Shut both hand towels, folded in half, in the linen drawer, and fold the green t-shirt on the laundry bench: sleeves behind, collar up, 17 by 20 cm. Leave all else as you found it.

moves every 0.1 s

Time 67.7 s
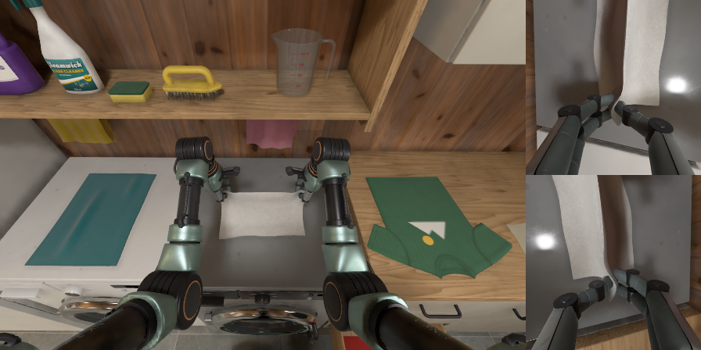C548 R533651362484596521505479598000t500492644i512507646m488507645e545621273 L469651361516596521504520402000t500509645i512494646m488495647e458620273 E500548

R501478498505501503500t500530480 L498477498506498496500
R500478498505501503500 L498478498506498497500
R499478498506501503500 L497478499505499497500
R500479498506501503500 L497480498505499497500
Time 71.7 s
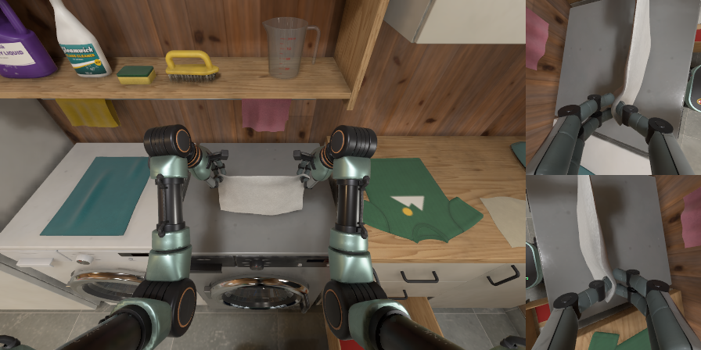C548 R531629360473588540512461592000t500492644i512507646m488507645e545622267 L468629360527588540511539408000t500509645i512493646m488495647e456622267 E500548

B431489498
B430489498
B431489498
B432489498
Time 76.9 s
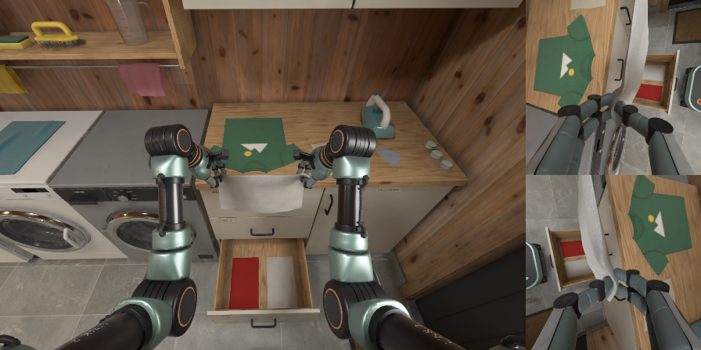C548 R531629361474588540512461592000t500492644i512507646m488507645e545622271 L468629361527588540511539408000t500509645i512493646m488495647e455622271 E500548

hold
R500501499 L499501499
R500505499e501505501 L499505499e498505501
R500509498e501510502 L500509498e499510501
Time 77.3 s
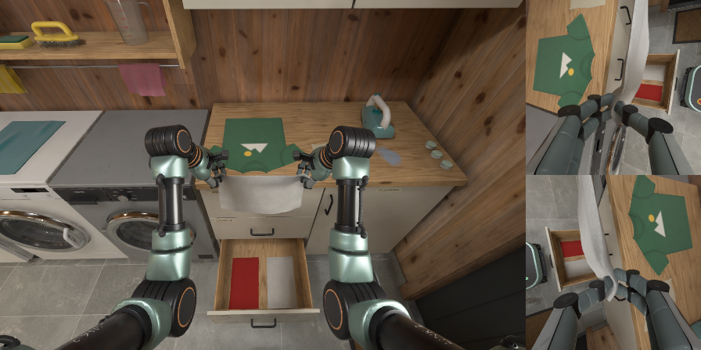C548 R531630361474588540512461592000t500492644i512507646m488507645e545622271 L468630361527588540511539408000t500509645i512493646m488495647e455622271 E500548

R501511499e501514502 L500511499e499514502
R501513499e502515502 L500513499e499515502
R501517499e502518501 L500517499e499518501
R500521499e501521500 L500521498e499521500
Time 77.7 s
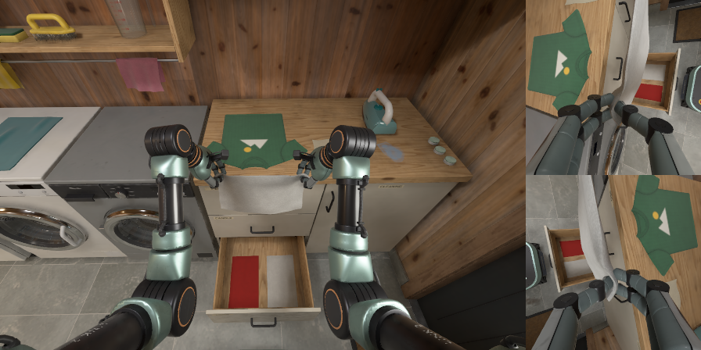C548 R531629361474588540512461592000t500492644i512507646m488507645e545622271 L468629361527588540511539408000t500509645i512493646m488495647e455622271 E500548

R500524499e501522500 L499524499e498522500
R500525498e501523499 L499525499e498523499
R500524498e502523500 L500524499e499523500
R501521499e502522501 L500521499e499522501
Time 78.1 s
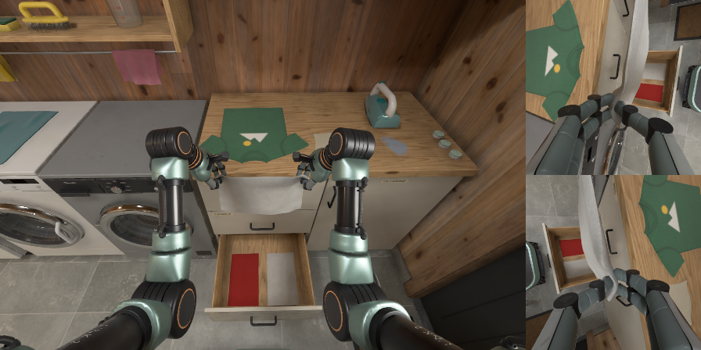C548 R531631361474588540512462592000t500492644i512507646m488507645e545624270 L468631361527588540511538408000t500509645i512493646m488495647e455624270 E500548

R501521499e502522501 L500521499e499522501
R501522499e501522501 L500521499e499522501
R500521499e501521501 L500521499e499521501
R500519499e501521502 L499519499e499521501
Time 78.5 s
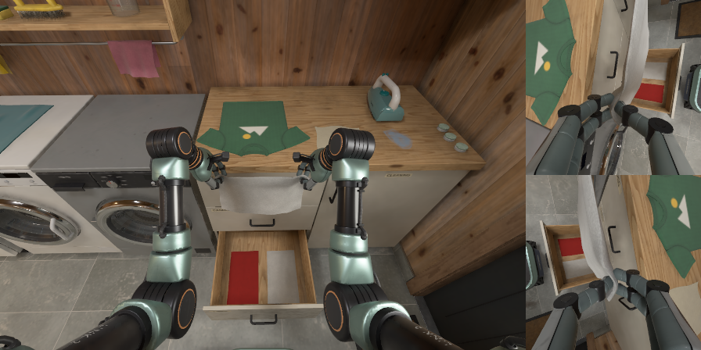C548 R531631361474588540512461592000t500492644i512507646m488507645e545624270 L468631361527588540511539408000t500509645i512493646m488495647e455624270 E500548

R500519499e501521502 L499519498e498521501
R500521499e501522501 L499521499e499522501
R500520499e501522501 L500521499e499521501
R501522498e501522501 L500522499e499522501
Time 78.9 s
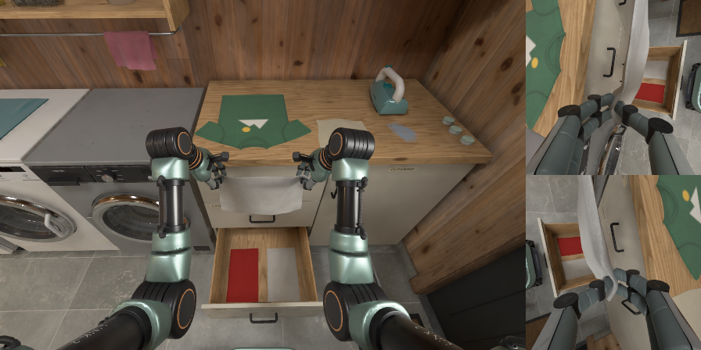C548 R531631361474588540512461592000t500492644i512507646m488507645e545623270 L468631361527588540511538408000t500509645i512493646m488495647e455623270 E500548

R501520499e501521501 L500520499e499521501
R501520499e501521501 L500519499e499521501
R500519499e501521502 L500519499e499521502
R500522498e501522501 L499521499e499522501
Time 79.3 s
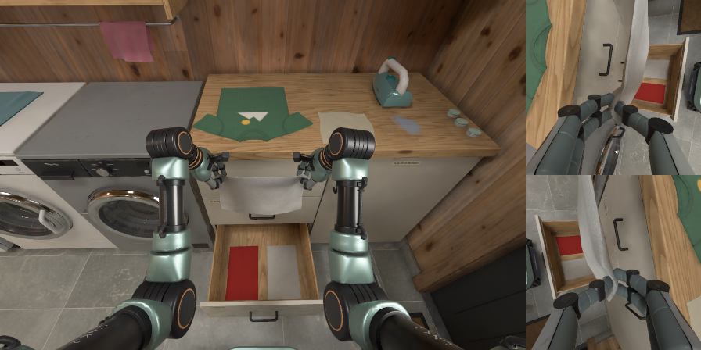C548 R531631361474588540512461592000t500492644i512507646m488507645e545623270 L468631361527588540511539408000t500509645i512493646m488495647e455623271 E500548

R500520499e501521501 L499521499e499521501
R500520499e501521501 L500521499e499521501
R500519499e501521502 L500519499e499521501
R501521499e502522501 L500521499e499522501
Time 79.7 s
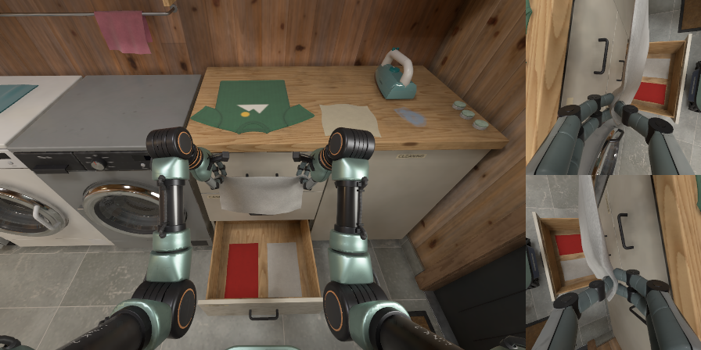C548 R531631361474588540512461592000t500492644i512507646m488507645e545624270 L468631361527588540511538408000t500509645i512493646m488495647e455624271 E500548

R501521499e502522501 L499521499e499522501
R500520499e501521501 L500520499e499521501
R500521499e501521501 L500520499e499521501
R500520499e501521501 L500520498e499521501
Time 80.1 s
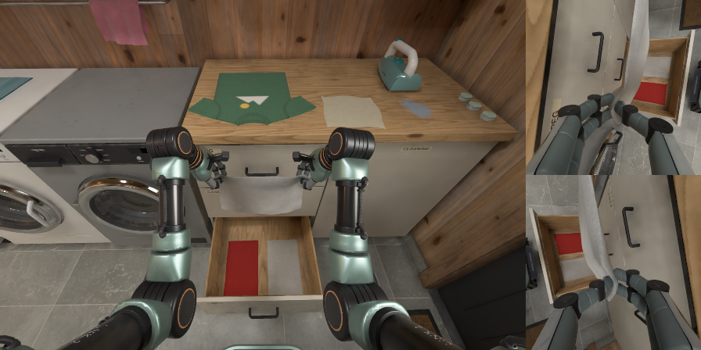C548 R531631361474588540512461592000t500492644i512507646m488507645e545623270 L468631361527588540511539408000t500509645i512493646m488495647e455623271 E500548

R501521499e502522501 L499521498e499522500
R501521499e501522501 L499521499e499522501
R501522499e501522501 L500521499e499522501
R500521499e501522501 L500520499e499521501
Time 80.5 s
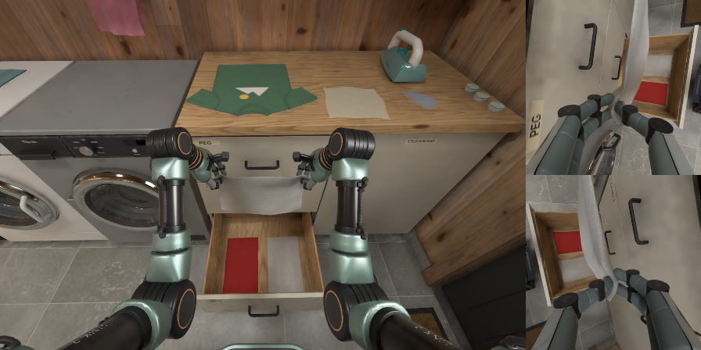C548 R531631361474588540512461592000t500492644i512507646m488507645e545623270 L468631361527588540511538408000t500509645i512493646m488495647e455623271 E500548

R500520499e501521501 L500520499e499521501
R500519499e501521501 L499520499e498521501
R500520499e501521501 L499520499e499521501
R500521499e501522501 L500520499e499521501
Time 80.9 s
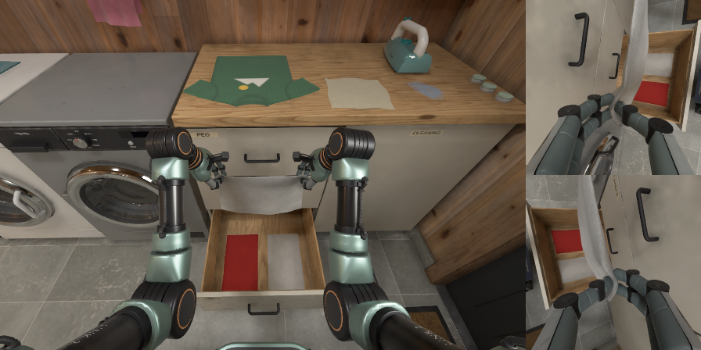C548 R531631361474588540512461592000t500492644i512507646m488507645e545623271 L468631361527588540511539408000t500509645i512493646m488495647e455623271 E500548

R501520499e501521501 L500520500e499521502
R501520499e502521501 L500520500e499521501
R501520499e501521501 L499521499e499521501
R500519499e501521501 L500519499e499521501
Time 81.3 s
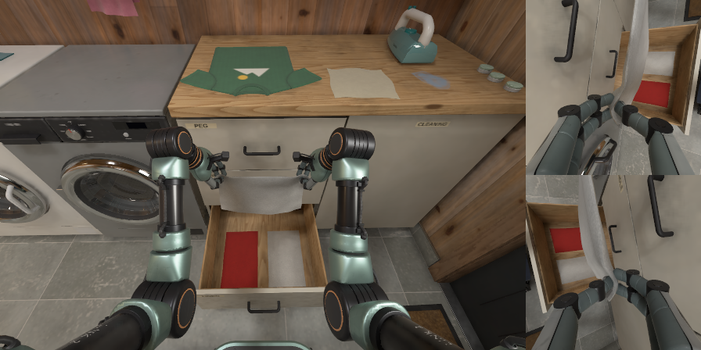C548 R531631361474588540512461592000t500492644i512507646m488507645e545623271 L468631361527588540511539408000t500509645i512493646m488495647e455623271 E500548

R500518499e501521502 L500518499e499521502
R500517499e501521503 L500516499e499521503
R500513499e501518503 L499513499e499518503
R500509500e501512502 L499509499e499513502
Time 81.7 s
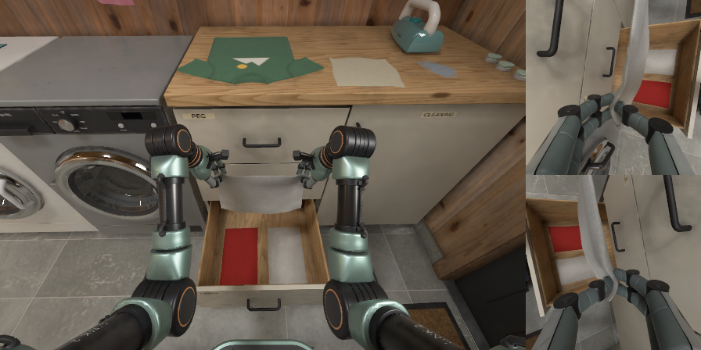C548 R531629361474588540512462592000t500492644i512507646m488507645e545622271 L468629361527588540511539408000t500509645i512493646m488495647e455622271 E500548

R501506499e501507501 L500506499e499507501
R501504499e502504500 L500504499e499504500
hold
hold
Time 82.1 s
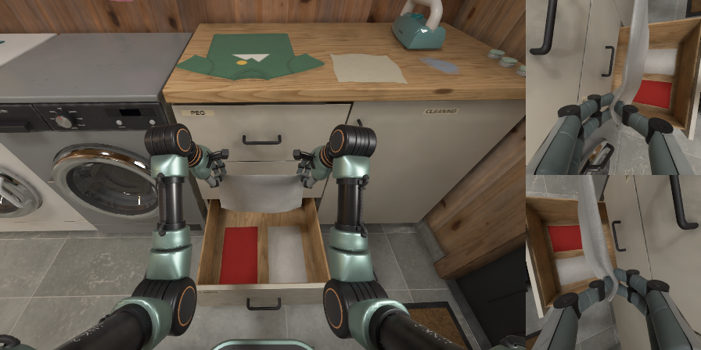C548 R531629361474588540512461592000t500492644i512507646m488507645e545622271 L468629361527588540511539408000t500509645i512493646m488495647e455622272 E500548

R500499499
hold
hold
hold
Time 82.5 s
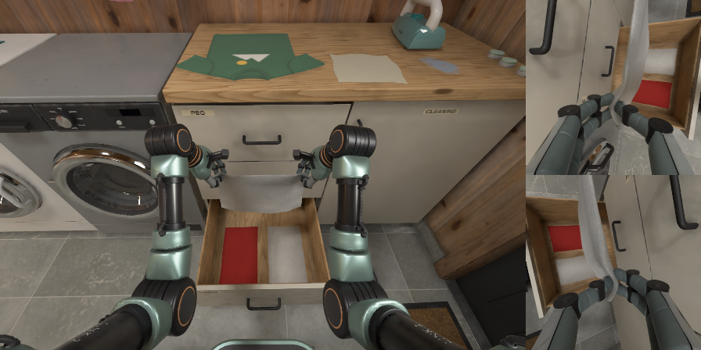C548 R531629361474588540512461592000t500492644i512507646m488507645e545622271 L468629361527588540511539408000t500509645i512493646m488495647e455622272 E500548

hold
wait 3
E500509
E500528
E500547
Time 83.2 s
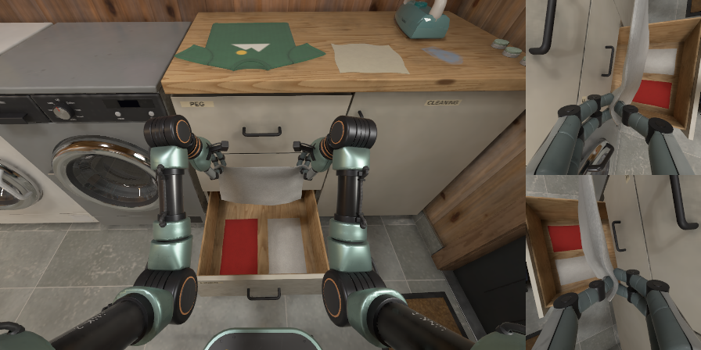C550 R531628361474588540512461592000t500492644i512507646m488507645e545621272 L468628361527588540511539408000t500509645i512493646m488495647e455621272 E500550

E500550
E500536
hold
hold
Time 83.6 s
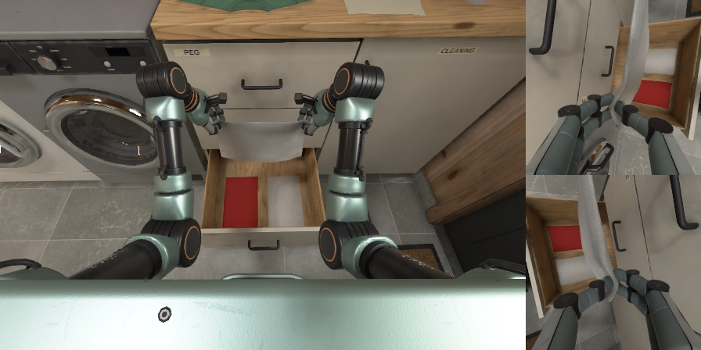C560 R531624364474588540511461592000t500492644i512507646m488507645e545618274 L468625364527588540511539408000t500509645i512493646m488495647e455618274 E500560

hold
hold
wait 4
R500503499e501504501 L500502499e499504501
R500509499e501510501 L500508499e499510501
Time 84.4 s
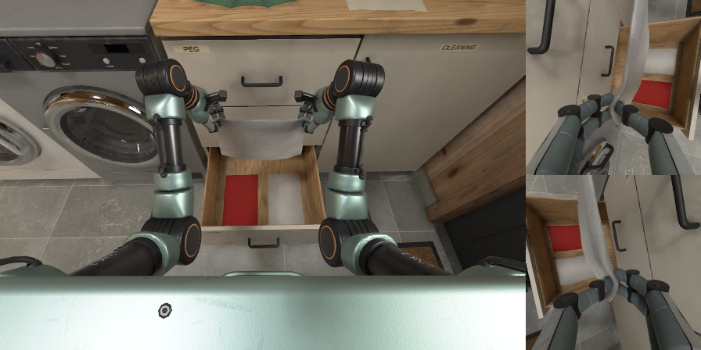C560 R531624364474588540511461592000t500492644i512507646m488507645e545617274 L468625364527588540511539408000t500509645i512493646m488495647e455617274 E500560

R501515499e501516501 L499515499e499516501
R501520500e502520500 L499520499e499520500
R500525500e502522499 L500525499e499522498
R500525499e501522499 L500525499e499522499
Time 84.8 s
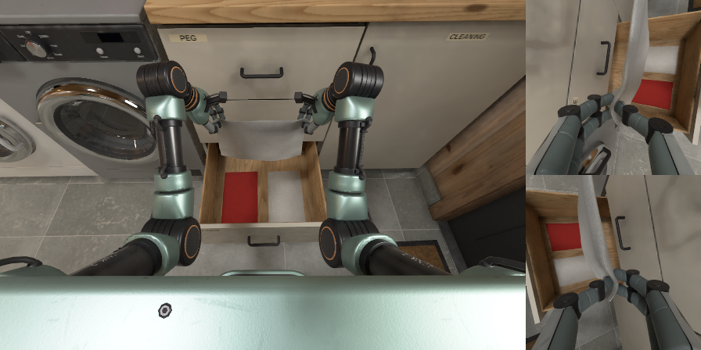C560 R531626364474588540511461592000t500492644i512507646m488507645e545618274 L468626364527588540511538408000t500509645i512493646m488495647e455618274 E500560

R500524499e501523499 L500524500e499523499
R501520499e501522501 L499521500e499522501
R501521499e501522501 L499521499e499522501
R501520499e501522501 L500520499e499522501
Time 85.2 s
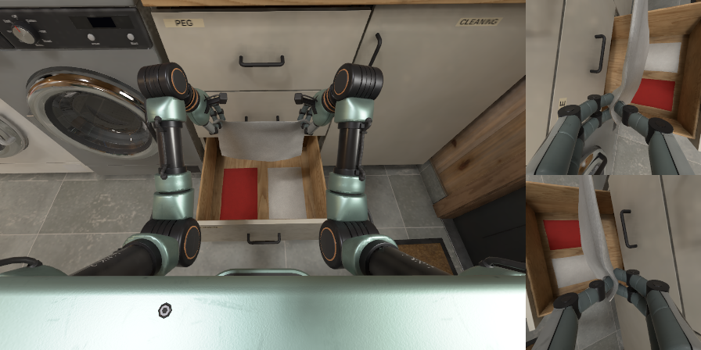C560 R531626364474588540511461592000t500492644i512507646m488507645e545618273 L468626364527588540511538408000t500509645i512493646m488495647e455618274 E500560

R500521499e501522501 L500520499e499521501
R500521499e501522501 L500520499e499522501
R500521500e501522501 L499521499e499522501
R500519500e501521501 L499520500e499521501
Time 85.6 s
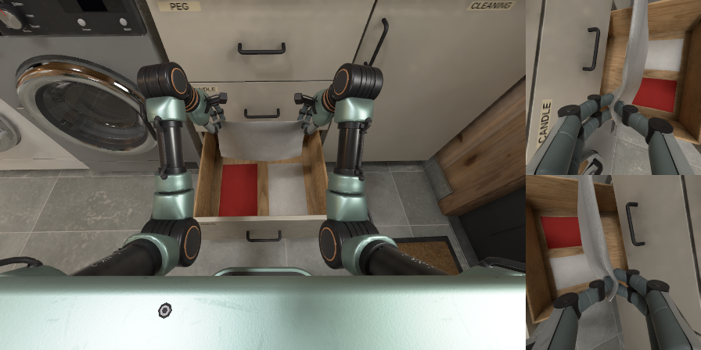C560 R531626364474588540511461592000t500492644i512507646m488507645e545617273 L468626364527588540511539408000t500509645i512493646m488495647e455617274 E500560

R501519499e501521501 L500519500e499521501
R501519499e501521501 L500519499e499521501
R501521499e501522501 L500521499e499522500
R500521500e501521501 L500521499e499521500
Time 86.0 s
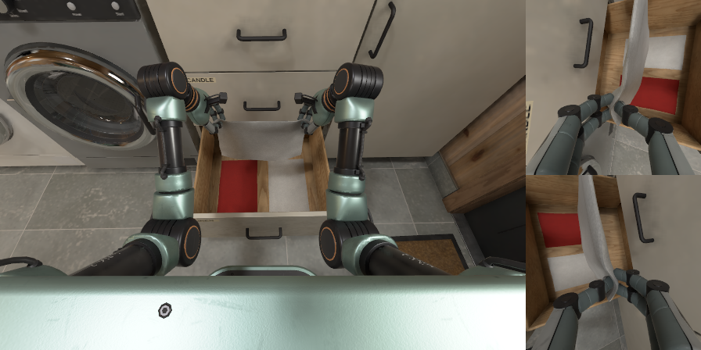C560 R531626364474588540511461592000t500492644i512507646m488507645e545617274 L468626364527588540511539408000t500509645i512493646m488495647e455617274 E500560

R500520499e501521501 L499520499e499521501
R500516499e501520503 L499515499e499520503
R500510499e501516504 L500510500e499516504
L500503500
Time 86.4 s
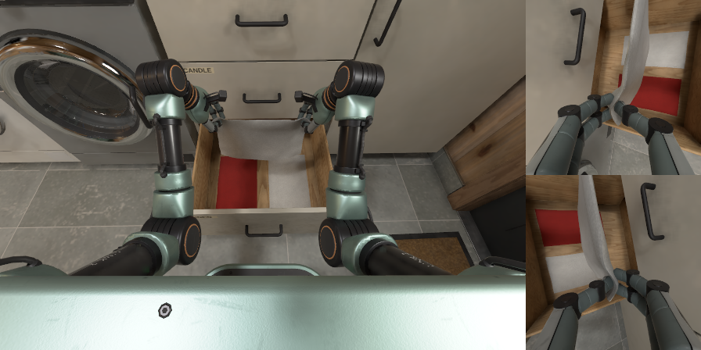C560 R531625364474588540511462592000t500492644i512507646m488507645e545617274 L468625364527588540511539408000t500509645i512493646m488495647e455618274 E500560

hold
hold
hold
hold
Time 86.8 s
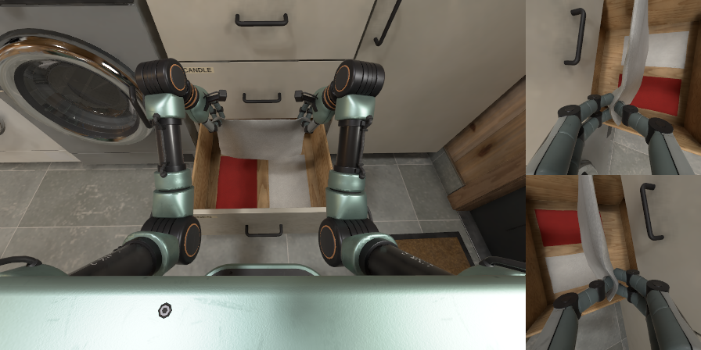C560 R531624364474588540511461592000t500492644i512507646m488507645e545617274 L468624364527588540511539408000t500509645i512493646m488495647e455617275 E500560

hold
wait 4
R501505505 L500506504
R501512511501500499500 L500513509501499501500
R501518515501499498500 L500518513501499502500
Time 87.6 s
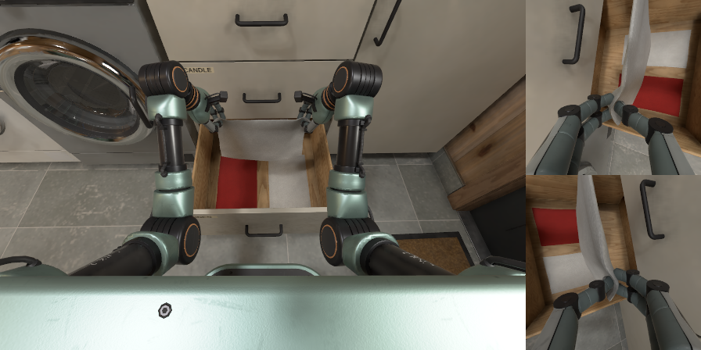C560 R531627366474588540511461591000t500492644i512507646m488507645e545617275 L468627366526588540512539409000t500509645i512493646m488495647e455617275 E500560

R501519515501499498500 L501519514501499502500
R501521516502500498500 L500522515502499502500
R500523517502500498500 L500523515502499502500
R500525518502499498500 L500525516502498502500
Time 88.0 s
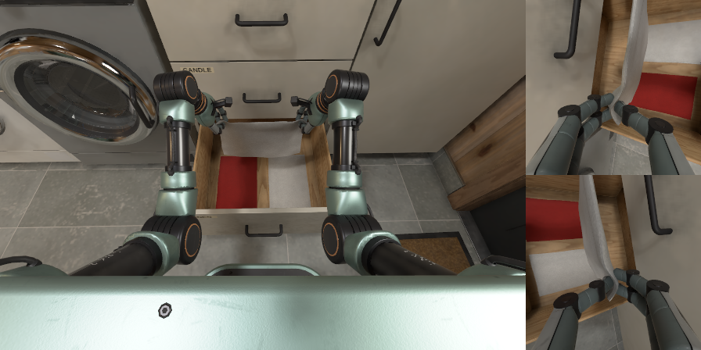C560 R531636373476588542510460591000t500492644i512507646m488507645e546617276 L468637372523588542512540409000t500509645i512493646m488495647e455617275 E500560

R501525519502499498500 L500525517502498502500
R501526518502500498500 L500526517502499502500
R500527517501500498500 L499526516501499502500
R500526516501500498500 L499526515501499502500
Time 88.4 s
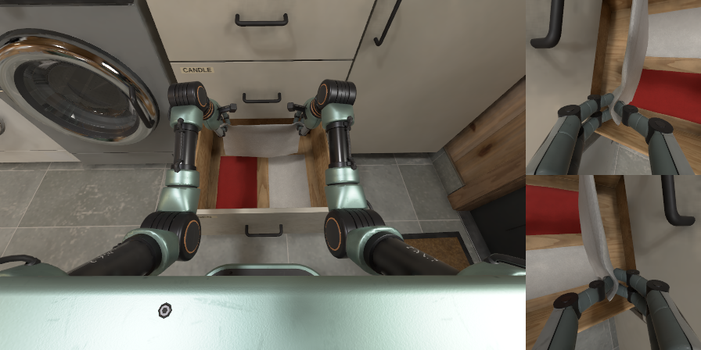C560 R531647380478588543508458590000t500492644i512507646m488507645e548616278 L468648379519588543512542410000t500509645i512493646m488495647e455616276 E500560

R500526515501500498500 L500526515501500502500
R500525514501500498500 L500524514501500502500
R500523513501500498500 L499522513
R501520511 L499520510501500501500
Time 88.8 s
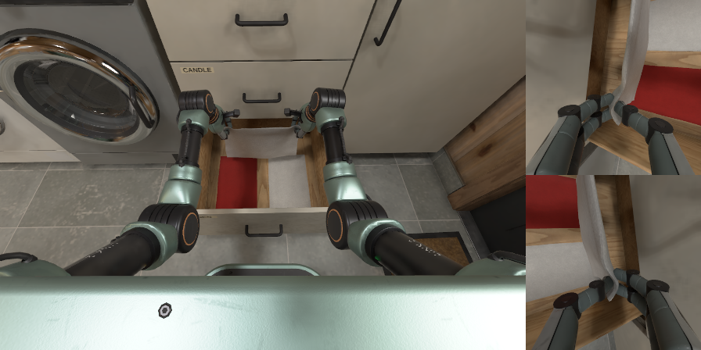C560 R531658386481588543507457590000t500492644i512507646m488507645e549613282 L468658385517588544511542410000t500509645i512493646m488495647e454614280 E500560

R501518509500500499500 L499516509
R501510505 L500509505
R500503501501500499500
hold
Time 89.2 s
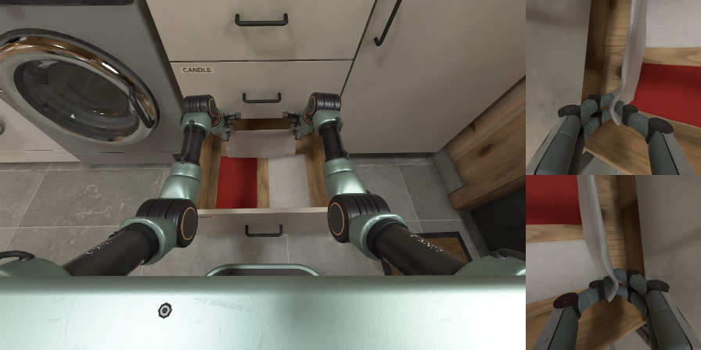C560 R531663389482588543506457590000t500492644i512507646m488507645e549611284 L468663387516588544511543410000t500509645i512493646m488495647e453613282 E500560

hold
hold
hold
hold
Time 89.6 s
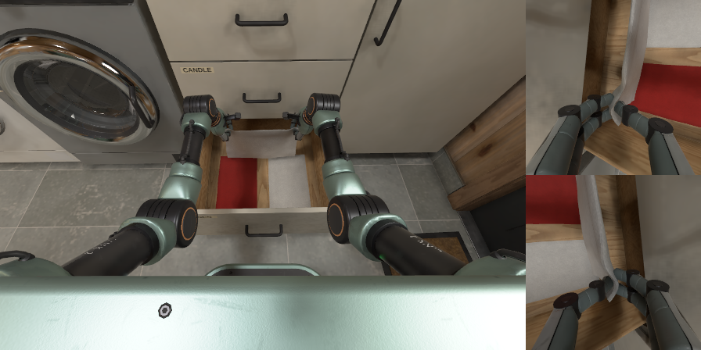C560 R531663389482588543506457590000t500492644i512507646m488507645e549612284 L468663387516588544511543410000t500509645i512493646m488495647e453613282 E500560

hold
hold
hold
hold
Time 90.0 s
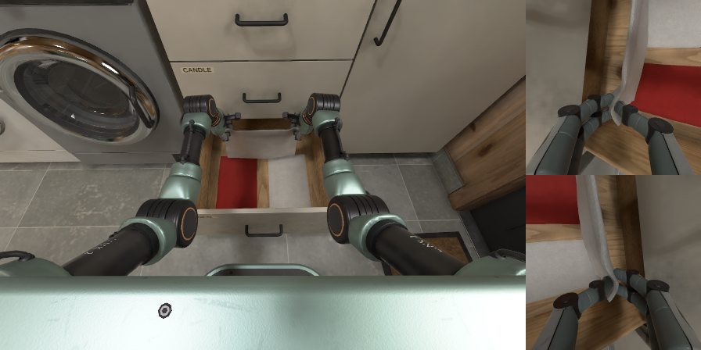C560 R531663389482588543506457590000t500492644i512507646m488507645e549612284 L468663387516588544511543410000t500509645i512493646m488495647e453613282 E500560

hold
hold
hold
hold
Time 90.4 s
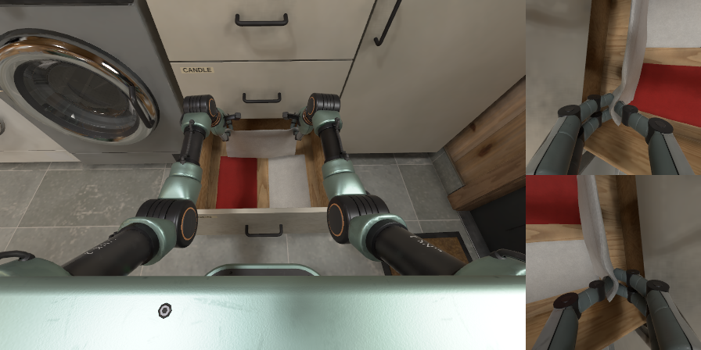C560 R531663389482588543506457590000t500492644i512507646m488507645e549612284 L468663387516588544511543410000t500509645i512493646m488495647e453613282 E500560

hold
hold
hold
hold
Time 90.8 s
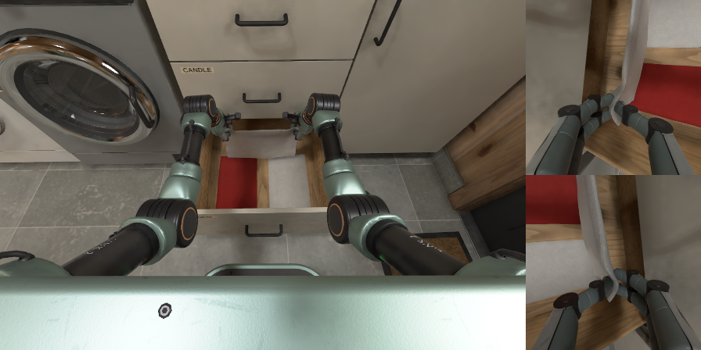C560 R531663389482588543506457590000t500492644i512507646m488507645e549612284 L468663387516588544511543410000t500509645i512493646m488495647e453613282 E500560

hold
hold
hold
hold
R501505499499499500500 L499505498499500501500
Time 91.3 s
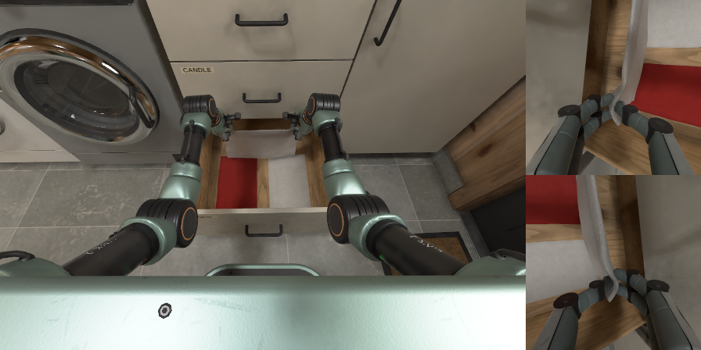C560 R531663389482588543506457590000t500492644i512507646m488507645e549612284 L468663387516588544511543410000t500509645i512493646m488495647e453613282 E500560

R501512497498499499500 L499511497498500502500
R501516495498499499500 L499516495498500502500
R501515492498499498500 L499515493498500501500
R501514488497499499500 L500514488497501501500
